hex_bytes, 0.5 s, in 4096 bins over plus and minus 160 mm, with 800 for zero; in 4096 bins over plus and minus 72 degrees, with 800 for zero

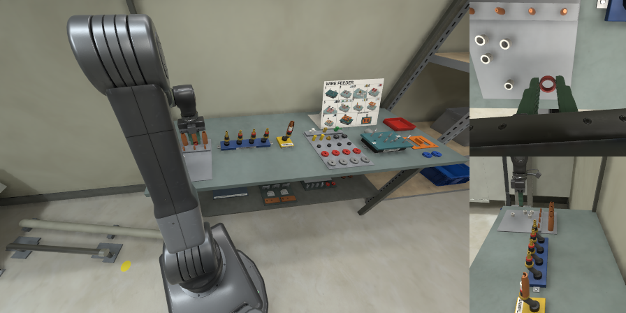R -188 479 583, 0 100 -1, 97 0 22, 22. Base. Camera 620, 0 70 71, 100 0 0

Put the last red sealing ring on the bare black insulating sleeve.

A49D4A7437FE80791AFFF800800800
